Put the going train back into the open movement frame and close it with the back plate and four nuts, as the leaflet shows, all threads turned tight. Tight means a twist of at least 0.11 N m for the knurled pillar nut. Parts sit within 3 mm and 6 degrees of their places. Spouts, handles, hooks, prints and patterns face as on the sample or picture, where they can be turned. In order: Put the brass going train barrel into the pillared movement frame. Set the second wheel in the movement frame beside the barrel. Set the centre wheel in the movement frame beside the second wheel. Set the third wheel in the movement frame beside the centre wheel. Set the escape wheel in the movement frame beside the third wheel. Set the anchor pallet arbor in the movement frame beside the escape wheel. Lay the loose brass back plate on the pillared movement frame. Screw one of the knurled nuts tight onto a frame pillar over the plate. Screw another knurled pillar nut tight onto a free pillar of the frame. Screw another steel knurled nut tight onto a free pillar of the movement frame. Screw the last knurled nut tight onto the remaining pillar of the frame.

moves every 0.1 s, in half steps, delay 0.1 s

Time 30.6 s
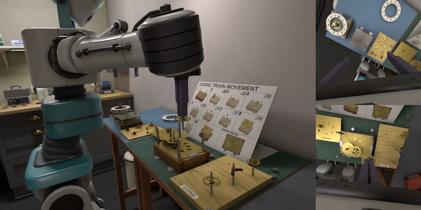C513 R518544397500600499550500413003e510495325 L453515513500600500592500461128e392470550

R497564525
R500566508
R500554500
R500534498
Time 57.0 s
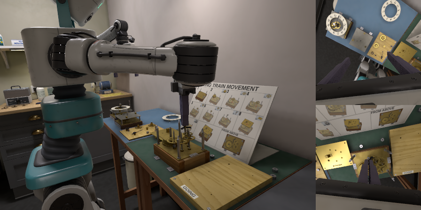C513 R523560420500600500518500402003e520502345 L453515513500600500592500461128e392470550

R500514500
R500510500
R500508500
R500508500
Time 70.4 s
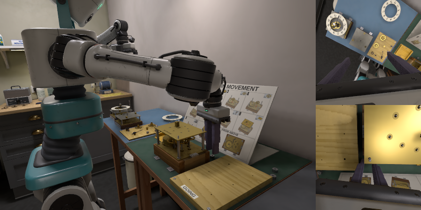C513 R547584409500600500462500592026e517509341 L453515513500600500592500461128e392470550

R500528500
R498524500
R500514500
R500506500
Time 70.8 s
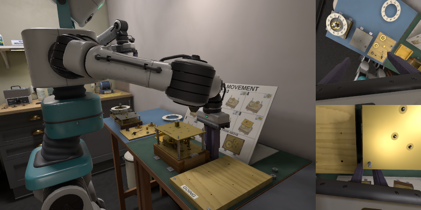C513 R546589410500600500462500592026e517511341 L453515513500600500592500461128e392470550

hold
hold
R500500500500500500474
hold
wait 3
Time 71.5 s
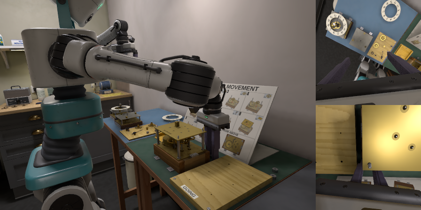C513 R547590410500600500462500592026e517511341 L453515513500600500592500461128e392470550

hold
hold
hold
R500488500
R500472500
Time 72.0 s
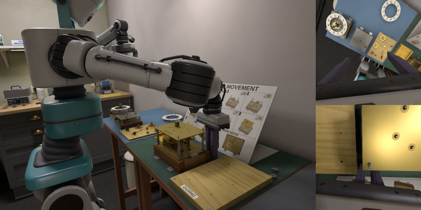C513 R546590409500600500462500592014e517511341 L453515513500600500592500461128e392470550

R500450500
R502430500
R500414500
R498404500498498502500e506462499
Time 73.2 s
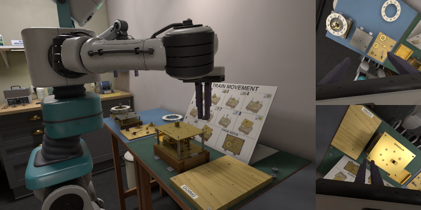C513 R538550404501600500415500553014e516497334 L453515513500600500592500461128e392470550

R498514498
R500506500
hold
hold
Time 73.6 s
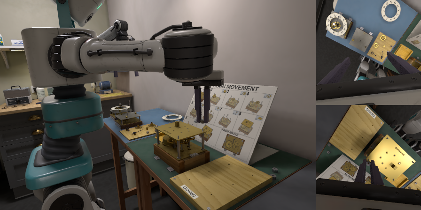C513 R537553404499600500413499549014e515498333 L453515513500600500592500461128e392470550

R500510500
R500520500
R500524500
R500522500
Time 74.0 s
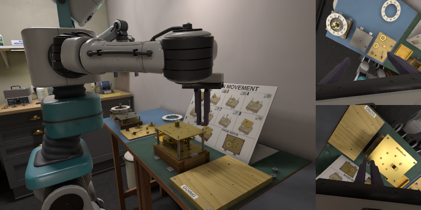C513 R537556404499600500413499549014e515499333 L453515513500600500592500461128e392470550

R500518500
R500512502
R500508500
R500508500
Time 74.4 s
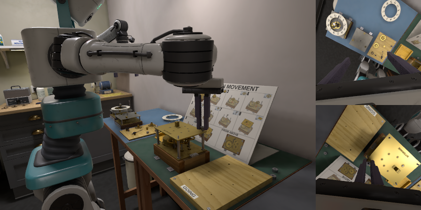C513 R537559404500600500413499549014e515500333 L453515513500600500592500461128e392470550

hold
hold
hold
R500504500500546500500
R500504500500592500500e500496500
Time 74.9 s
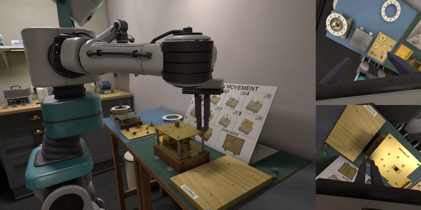C513 R537560404500600500415500553014e515500333 L453515513500600500592500461128e392470550

R500504500500606500500
R500504500500608500500
R500504500500608500500
R500504500500608500500
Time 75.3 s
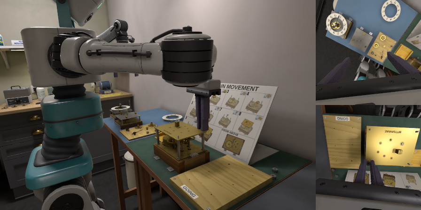C513 R537560404500600500469500595014e515500333 L453515513500600500592500461128e392470550

R500504500498608500500
R500504500498608500500e503498504
R500504500500610500500
R500504500500610500500
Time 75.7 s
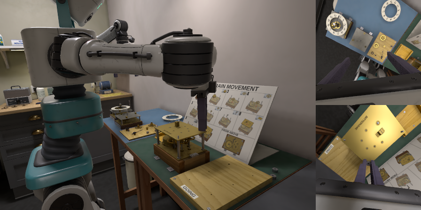C513 R537560404500600500548500587014e515500333 L453515513500600500592500461128e392470550

R500504500500608502500
R500504500500608502500
R500504500498610500500
R500504500498608500500e500498500
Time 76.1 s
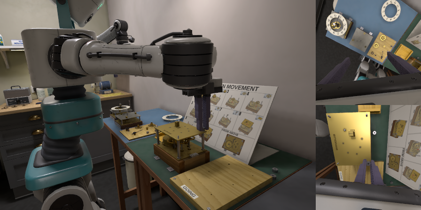C513 R537560404500600501597500524014e515501333 L453515513500600500592500461128e392470550

R500504500500608502500
R500504500500610502500
R500504500500608500500
R498504500500608500500
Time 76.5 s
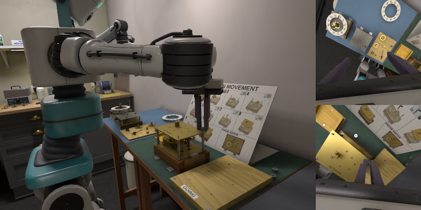C513 R537560404500600500583500444014e515501333 L453515513500600500592500461128e392470550

R498504500500608502500e500498498
R498504500500608502500
R498504500500608502500
R498504500500608502500
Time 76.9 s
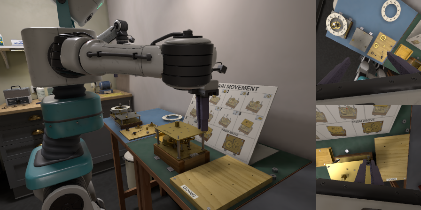C513 R537560404500600500515500401014e515501333 L453515513500600500592500461128e392470550

R498504500500608502500
R498504500500608502500
R498504500500608502500e500498500
R498504500500608502510
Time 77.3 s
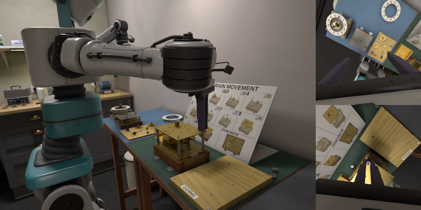C513 R537560404500600500438500422014e515503333 L453515513500600500592500461128e392470550

R498504500500608500509
R498504500500600500500
R500500500500562500500
hold
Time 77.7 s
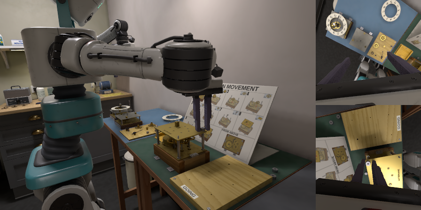C513 R537560404500600500400500490023e514503333 L453515513500600500592500461128e392470550

R500500500
R500500500500500502500
hold
hold
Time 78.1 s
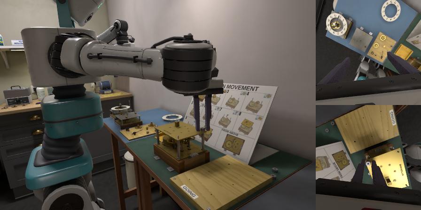C513 R537560404500600500400500500023e514503333 L453515513500600500592500461128e392470550

R500500500502454500500
R500500500502408500500
R500500500500394498500e502492502
R500500502500392498500
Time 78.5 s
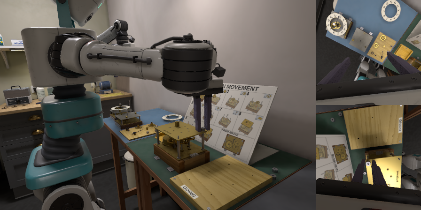C513 R537560404499600500406500466023e514503333 L453515513500600500592500461128e392470550

R500500500500392500500
R500500500500392502500
R500500500500392500500
R500500500500392500500
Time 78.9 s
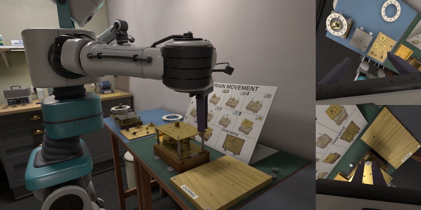C513 R537560404500600500461500408023e515502333 L453515513500600500592500461128e392470550

R500500500500392500500e500492498
R500500500500392500500
R500500500500392500500
R500500500500392500500
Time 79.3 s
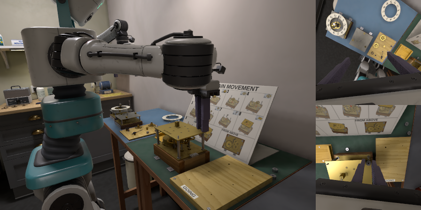C513 R537560404500600500542500409023e515501333 L453515513500600500592500461128e392470550

R500500500502392500500
R500500500500392500500
R500500500500392500500
R500500500500392500500e499494496
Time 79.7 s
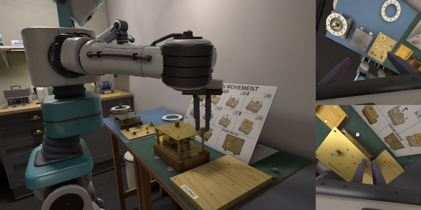C513 R537560404500600500595500470023e515502333 L453515513500600500592500461128e392470550

R500500500500394500500
R502500500502392500500
R502500500502392500500
R500500500500392498500
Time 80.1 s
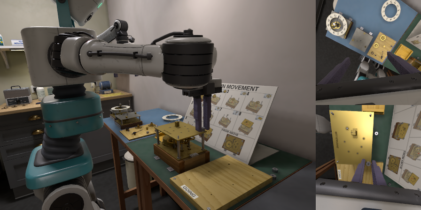C513 R537560404499600500581500558023e514501333 L453515513500600500592500461128e392470550

R500500500500392498500e502492502
R500500500500392500500
R500498500500392500500
R498498500500392500500
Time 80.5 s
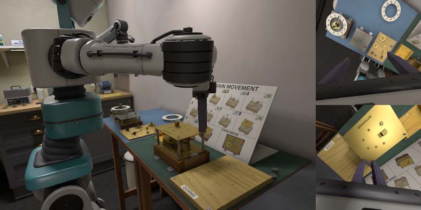C513 R537560404500600500522500598023e515500333 L453515513500600500592500461128e392470550

R500500500500392500500
R500502500500392500477
R500502500500394500500e500494500
R500500500500402502500
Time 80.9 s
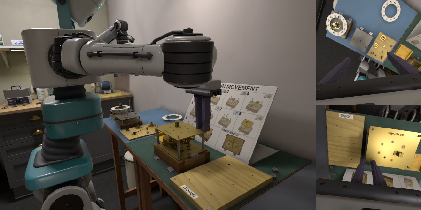C513 R537560404500600500443500582023e515501333 L453515513500600500592500461128e392470550

R500498500502446502500
R500500500502500500500
R500500500500552500500
R500500500500588500500
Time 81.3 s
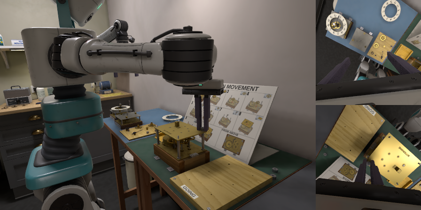C513 R537560404500600500415500553013e515500333 L453515513500600500592500461128e392470550

R500500500500604500500
R500500500500606500500
R500500500500606500500e500496500
R500500500500608500500
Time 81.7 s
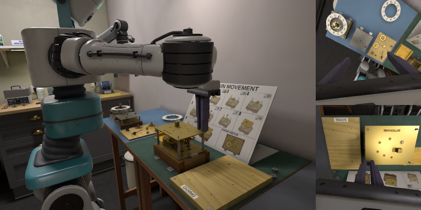C513 R537560404500600500473500596013e514501333 L453515513500600500592500461128e392470550

R500500500500608500500
R500500500498606500500
R500500500500606500500
R500500500500606500500
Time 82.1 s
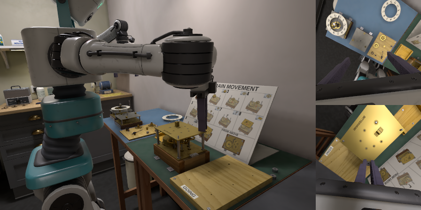C513 R537560404500600500552500585013e515501333 L453515513500600500592500461128e392470550

R500500500498606502500e503494504
R500500500500606502500
R500500500500608500500
R500500500500608500500
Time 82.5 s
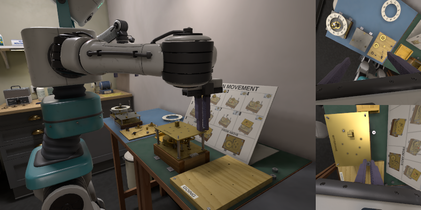C513 R537560404500600500598500521013e515501333 L453515513500600500592500461128e392470550

R500500500500606500500
R500500500500606500500
R500500500500606500500
R498500500500606502500e500498500
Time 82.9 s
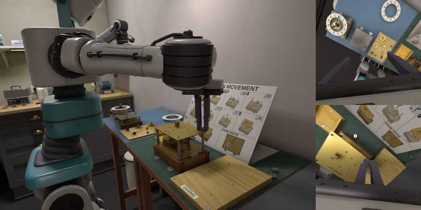C513 R537560404500600500582500442013e514502333 L453515513500600500592500461128e392470550

R498500500500608502500
R498500500500608502500
R498500500500606502500
R498500500500606502500
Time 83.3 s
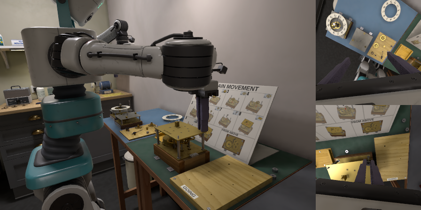C513 R537560404500600500513500401013e514502333 L453515513500600500592500461128e392470550

R498500500500606502500e500498498
R498500500500606500500
R498500500500606502500
R498500500500606502510
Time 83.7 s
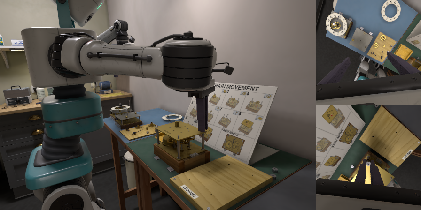C513 R537560404500600500437500422013e514502333 L453515513500600500592500461128e392470550

R498500500500608500509
R498500500500600500500
R498500500500560502500e500496498
R500500500500520502500
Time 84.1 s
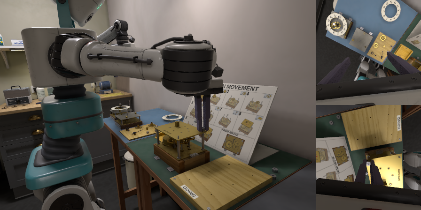C513 R537560404500600500400500490014e514503333 L453515513500600500592500461128e392470550

R502500500500504500500
hold
hold
hold
R500500500500454500500
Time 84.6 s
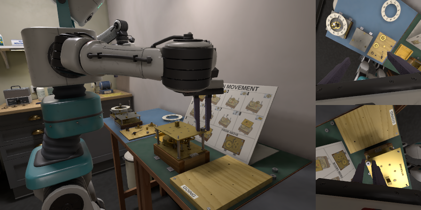C513 R537560404500600500400500500022e514503333 L453515513500600500592500461128e392470550

R500500500500408500500
R500500500500394500500
R500500500500392500500
R500500500500392500500
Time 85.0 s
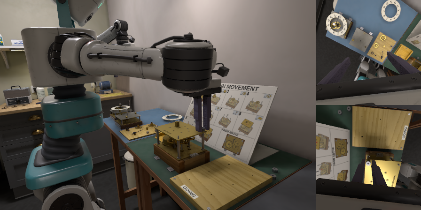C513 R537560404500600500415500448022e514503333 L453515513500600500592500461128e392470550

R500500500500392500500e499494496
R500500500500392500500
R500498500500392500500
R500500500500392500500
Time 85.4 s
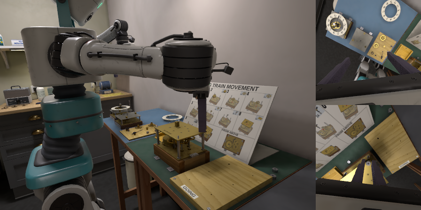C513 R537560404500600500481500402022e515502333 L453515513500600500592500461128e392470550

R500500500500392500500
R500500500500392500500e499494496
R500500500500392500500
R500498500500392500500
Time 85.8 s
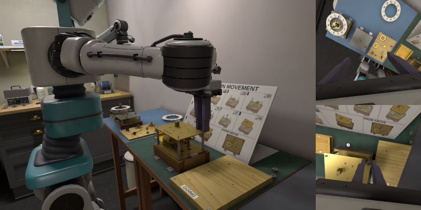C513 R537560404500600500560500420022e515502333 L453515513500600500592500461128e392470550

R500500500500392500500
R500500500500392500500
R500500500500392500500
R500500500500392500500e502490500
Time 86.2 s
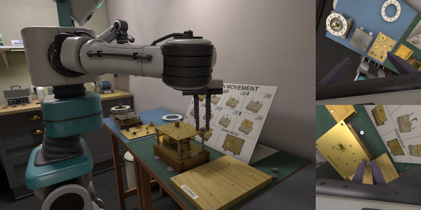C513 R537560404500600500599500490022e515502333 L453515513500600500592500461128e392470550

R500500500500392500500
R502498500500394500500
R500500500500392500500
R500502500502392500500
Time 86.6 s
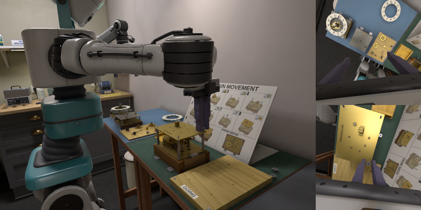C513 R537560404500600500575500566022e515500333 L453515513500600500592500461128e392470550

R500500500502392500500
R500498500500392500500
R500500500500392500500e500496500
R500500500500392500500
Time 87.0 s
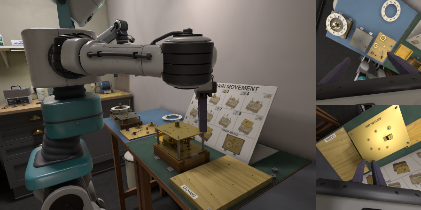C513 R537560404500600500502500600022e515501333 L453515513500600500592500461128e392470550

R502500500500392500478
R500500500500392500500
R500500500502402500500
R500500500502446500500
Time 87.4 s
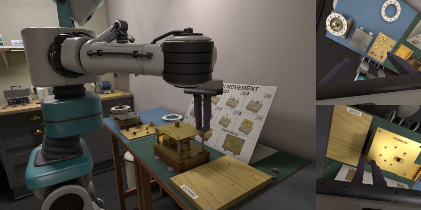C513 R537560404500600500427500569014e515501333 L453515513500600500592500461128e392470550

R500500500500500500500e500494498
R500500500500552500500e500494498
R500500500500590500500
R500500500500604500500
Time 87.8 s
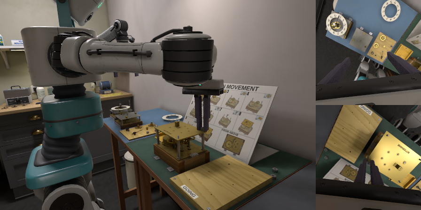C513 R537560404500600500423500564013e515500333 L453515513500600500592500461128e392470550

R500500500500606500500
R500500500500606500500
R500500500500606500500e503494504
R500500500500606502500
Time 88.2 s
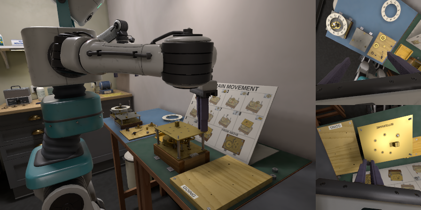C513 R537560404500600500493500600013e514501333 L453515513500600500592500461128e392470550

R500500500500608502500
R500500500498608500500
R500500500498606500500
R500500500500606500500
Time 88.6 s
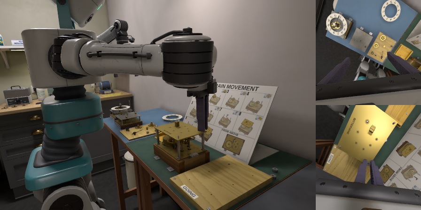C513 R537560404500600500569500573013e515501333 L453515513500600500592500461128e392470550

R500500500500606500500
R500500500500606500500
R500500500500608500500e500496502
R500500500500608502500
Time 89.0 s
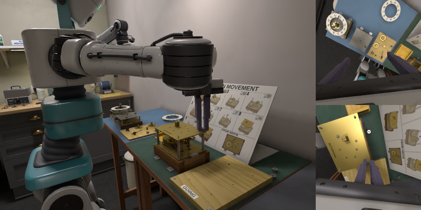C513 R537560404500600500600500500013e515502333 L453515513500600500592500461128e392470550

R500500500500606502500
R500500500500606500500
R500500500500606500500
R500500500500606502500
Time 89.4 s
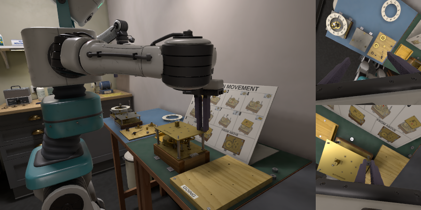C513 R537560404500600500568500427013e514502333 L453515513500600500592500461128e392470550

R500500500500606502500e500498500
R500500500500608500500
R500500500498608500500
R500500500498606500500
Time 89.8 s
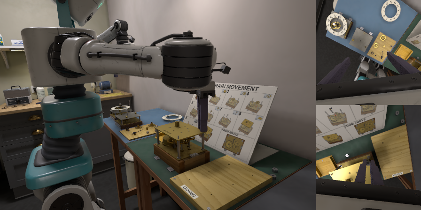C513 R537560404500600500493500400013e514502333 L453515513500600500592500461128e392470550

R500500500500606500500e500498498
R500500500500606500500
R500500500500606500510
R500500500500606500509
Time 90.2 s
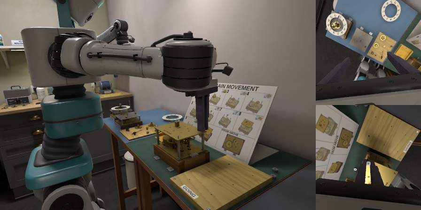C513 R537560404500600500423500436013e514502333 L453515513500600500592500461128e392470550

R500500500500600500500
R498500500500562500500
hold
R500500500500502500500
